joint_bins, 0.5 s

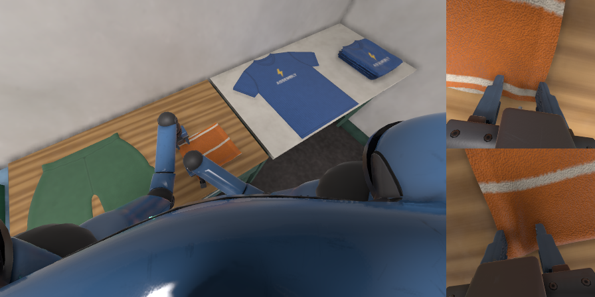R joints -48 1 105 -7 -100 26, 356 53 190, 15 0 -99, 34 -94 5, 44. L joints -11 15 89 3 -102 -149, 520 123 192, 1 -5 -100, -34 94 -5, 49. Torso joints 695. Base. Camera 90 -12 959, 42 -9 -90, -20 -98 0

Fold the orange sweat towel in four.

119 140 117 122 112 134 127 138 121 138 139 130 121 133 128 128 128 128
